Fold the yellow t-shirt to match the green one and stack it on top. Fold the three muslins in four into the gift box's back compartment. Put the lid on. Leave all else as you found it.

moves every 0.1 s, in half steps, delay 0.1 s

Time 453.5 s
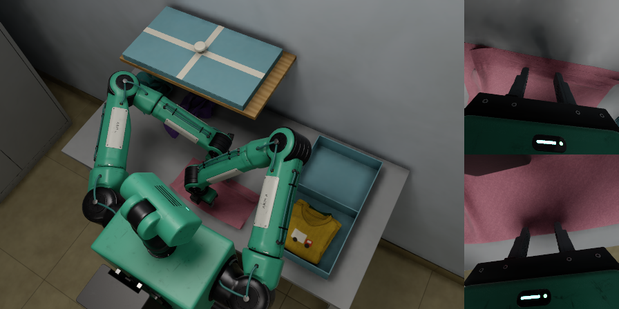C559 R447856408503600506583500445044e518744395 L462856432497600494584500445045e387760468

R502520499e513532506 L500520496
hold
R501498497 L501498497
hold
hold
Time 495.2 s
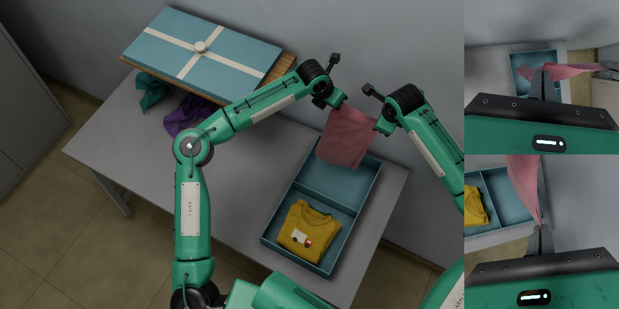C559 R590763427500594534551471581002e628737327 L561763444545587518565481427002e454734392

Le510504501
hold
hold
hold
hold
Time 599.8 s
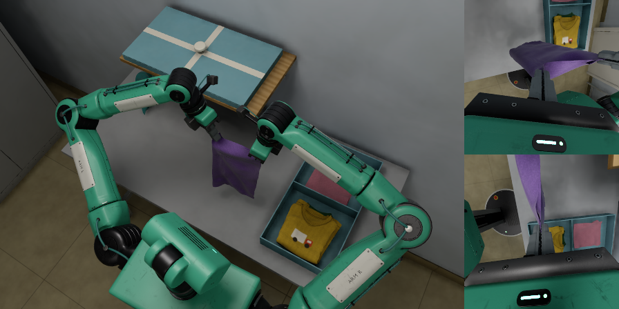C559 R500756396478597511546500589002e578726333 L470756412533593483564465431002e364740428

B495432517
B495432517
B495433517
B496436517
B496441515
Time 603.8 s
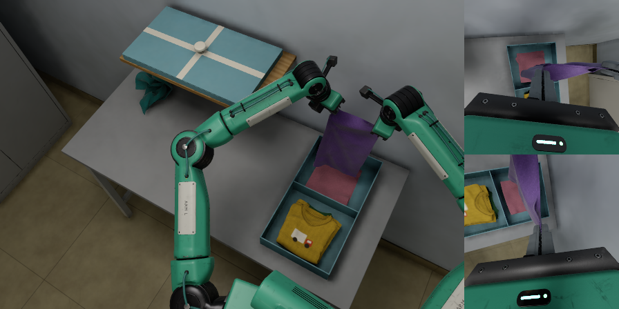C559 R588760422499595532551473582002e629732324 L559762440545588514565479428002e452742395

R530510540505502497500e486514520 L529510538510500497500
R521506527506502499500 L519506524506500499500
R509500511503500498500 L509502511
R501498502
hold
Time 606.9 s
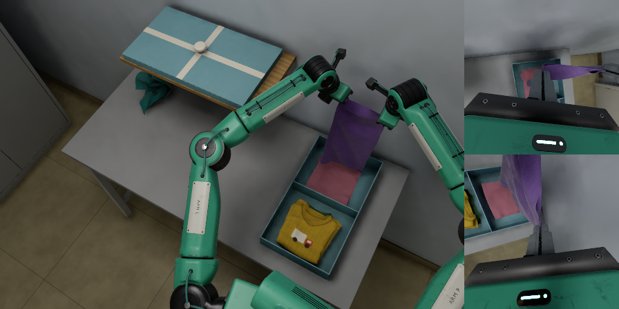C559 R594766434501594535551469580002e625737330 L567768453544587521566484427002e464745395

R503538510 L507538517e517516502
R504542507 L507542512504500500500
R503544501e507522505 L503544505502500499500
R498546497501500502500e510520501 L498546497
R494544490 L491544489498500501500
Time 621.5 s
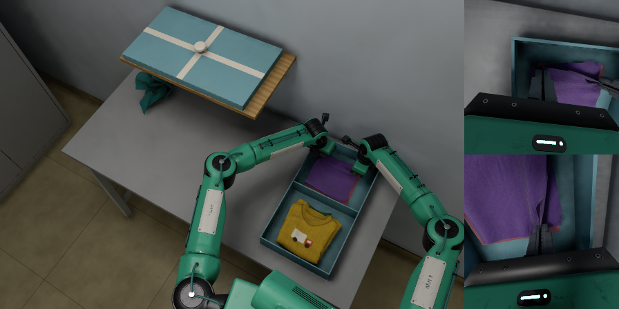C559 R589855433491599506551500586002e621781342 L561854453526596513580486442002e466783400

hold
R499498498499500498514 L498498497499500498514
hold
hold
hold
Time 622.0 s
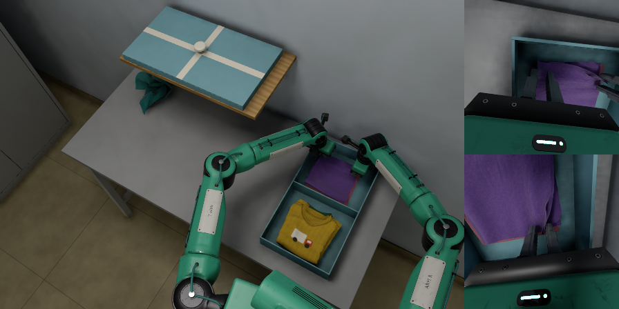C559 R589855433491599505551500586016e621781343 L561854453527595512580485442016e466783400

R501498497501500502514 L501498497501500502514
hold
hold
hold
R499496498500500500510 L497496499500500500506
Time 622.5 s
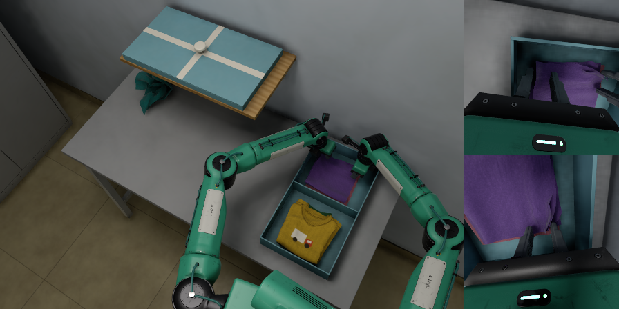C559 R589855433490599505551500586030e621781342 L561854453526596512580485442030e466783400

R501496502 L496496500
R503494505 L494494501
R504490507e483496510 L494490501
R503478505 L496478500
R504464502 L496464498
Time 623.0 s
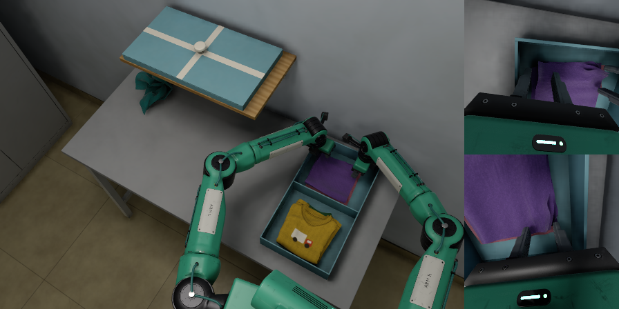C559 R590854435490599505551500586040e620781343 L560852453526596512580485442036e466782400

R502454496500500500503 L498452492
R502444492 L499442487e497468502
R500436484e510468494 L497436479
R496436473e517462490 L493436469
R490442464 L488444460
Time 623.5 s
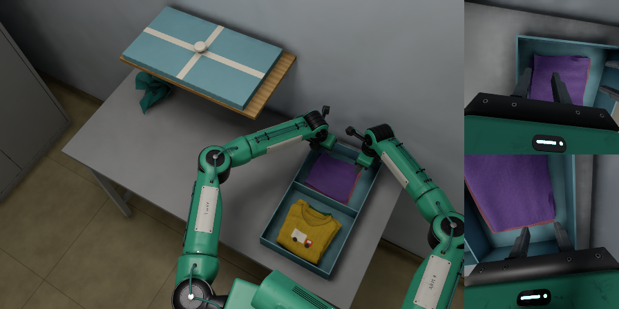C559 R590840433491599505551500586043e622774342 L560838450526596513580486442036e463774400

R484460456 L485460455
R486474464 L487474466
R493488481
L497498495
hold
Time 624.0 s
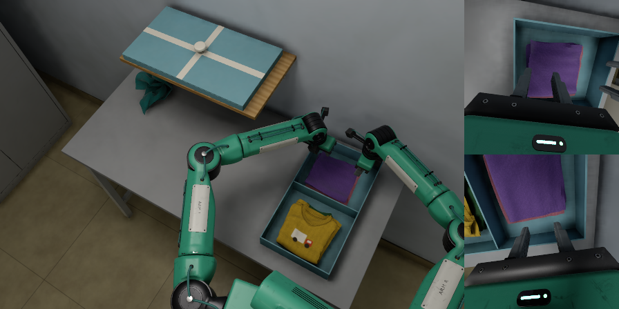C559 R587832425491599506551500586043e629767337 L557831443526596513580485442036e456768401

hold
hold
hold
R499496498
hold
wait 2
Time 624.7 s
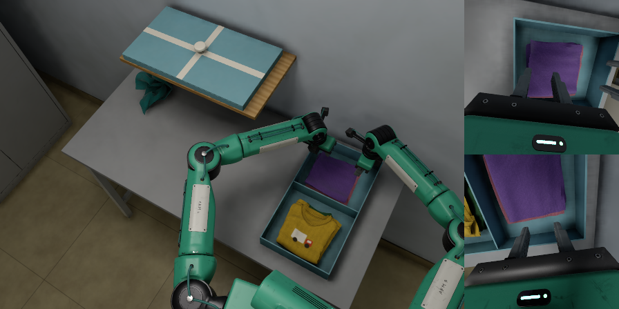C559 R587832425490599505551500586043e629767337 L557831443526596512580485442036e456768401

R494492485502502499500 L488492484499492498500
R486484469503504501500 L475486468497486499500
R480472454505506501500e529480474 L459478450498480501500
R474466443506506503500e531474470 L449474437498474501503
R474464439506506503500 L441474435496468500500
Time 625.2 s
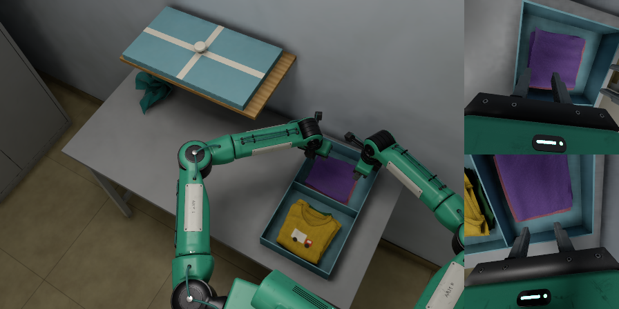C559 R584828418490599509554498584043e633764333 L551828435525596514586485452038e449766400

R475466441507506505500 L441476439494466501500
R478472446507508505500 L444482447494468501500e453478491
R482476453507508505500 L448488454496468500500
R485480458506506506500 L450492462496466498500
R485482462507502508500 L451498471497466495503
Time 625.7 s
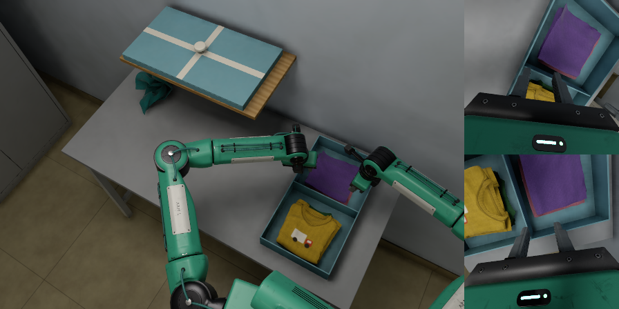C559 R578821404487598517559494580043e642759323 L536823421521596517597483481039e434760398

R487484466508502509500 L452500477497468495500
R489486469507502512500e522502473 L451498480499468494500
R490486471506502510500 L450498483499468494500
R490486471508502509500 L450498485499468494500
R489488474508502509500 L450500490499468494500
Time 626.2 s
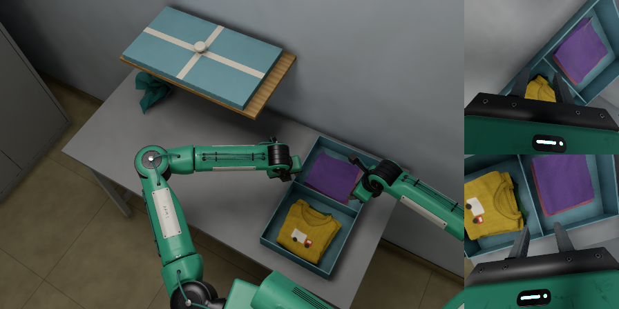C559 R575817396479595524562494579043e649758315 L522823416521595522597477511042e420760394

R492490475506502510500 L449500493499468494500e459498482
R493490476506502510500 L448498494497468495500
R493490476508502509500 L447496496499468494500
R492490479509502511500 L445498497499468494500
R492490479509502511500 L444500500499468494500
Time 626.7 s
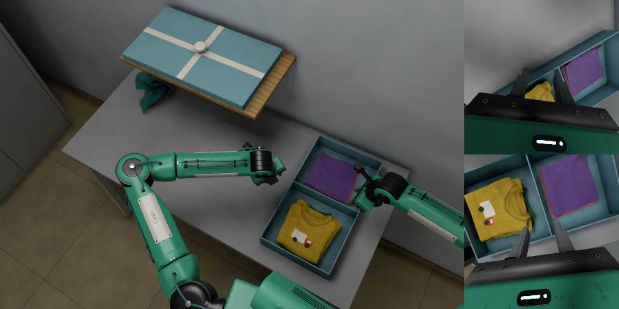C559 R573815390471591531564494577043e654760308 L508823415519594527587471540042e407760388

R492490479508504509500 L446500503499468494500
R492490479508504509500 L446498503500468496500
R492492479508502509500 L447498505500468496500
R491492477506502510500e514504476 L447498505499468494500
R490492478506500510500 L448500507498468492500
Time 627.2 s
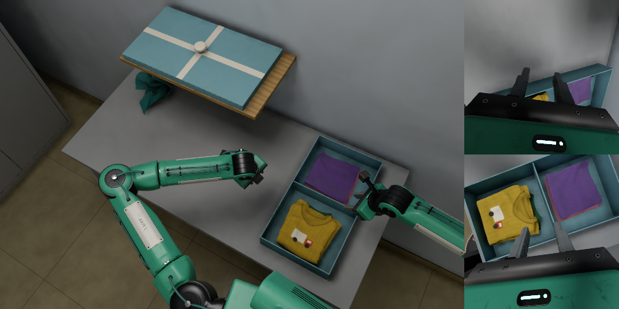C559 R571813385464585538566495575043e658763301 L494823416516594531569467565042e395763381

R490490478508500509500 L447500508498468492500
R490492478507500508500 L447500508497468490500e460506468
R490492478505500509500 L448500510498470489500
R490492478505500509500 L444500512498470489500
R490492478506500510500 L443502513497470488500
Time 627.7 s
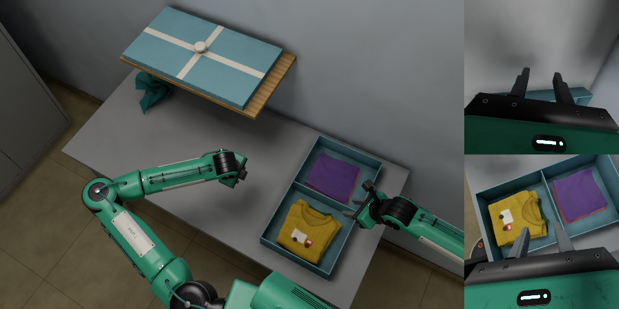C559 R568811379457579543567496574043e661764295 L479824419515593533544464582042e383766372

R490492478506502510500 L442504515497470488500
R490492478505502509500 L442504515497468490500
R491492480505500509500 L441504518497468490500
R491494480505500509500 L439504519498470489500
R491494480507500508500 L439504519498470489500
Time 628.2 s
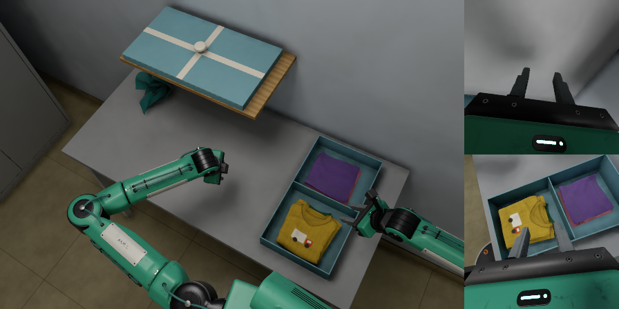C559 R565809374451573547568498573043e664767290 L463825424515593535514463592042e373770361

R488492479508500509500 L438504520498470489500
R488494479506500510500 L437506523498468489500
R491494480505500509500 L438506525498468489500
R492494482505500509500 L441506525498470489500
R491494484505500509500e505502485 L444506523498474489500
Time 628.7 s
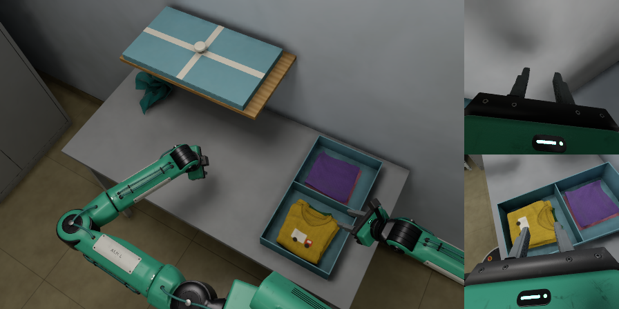C559 R562808369445566551568500573043e666770285 L446827431515592537483465592042e366774351

R493496488504500507500 L456504519498478492500
R496498489 L468502516499484494500
R499498494501500502500 L483500507501492497500
L496498500
hold
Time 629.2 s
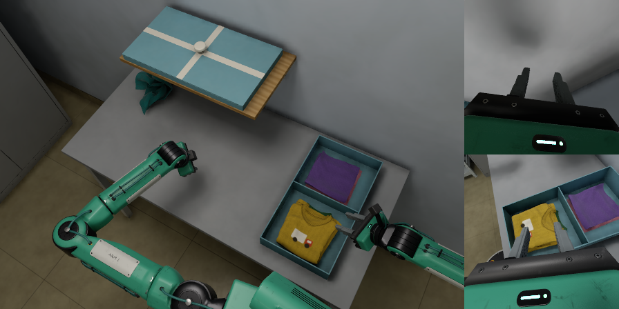C559 R560807367442562553568501573043e666770282 L437829435515591538467468589042e364775347

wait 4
R501500497
hold
hold
hold
B500502500
B501508498
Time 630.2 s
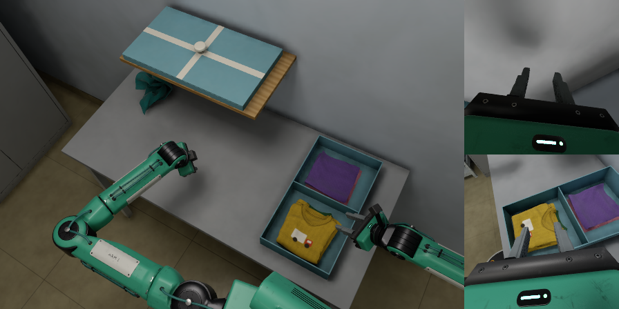C559 R561808367442562553568501573043e666770282 L437829435514591538467468589042e364775347

L501498497 B502516497
B502524495
B503532494
R497498499502500499500 B504540492
R497498499 B504547490
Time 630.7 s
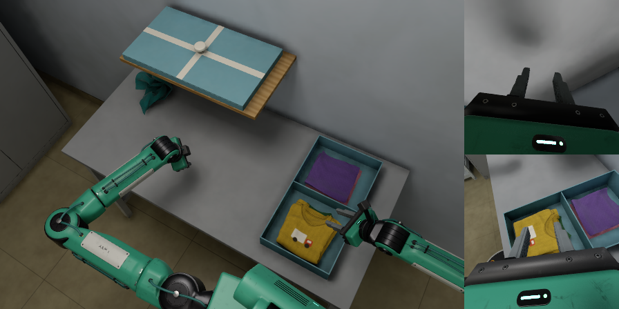C559 R552807371443562554569501572043e658770284 L429828442515591538469468589042e356775353

B505553489
B506558488
B506562487
B506566487
B507568487
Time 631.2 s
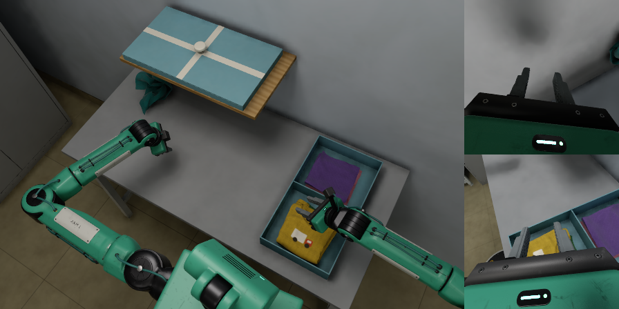C559 R529808383446562557572500569043e632771291 L410829459517591537473468591042e334775373

B508570486
B507570485
B507570485
B507568486
B507565487
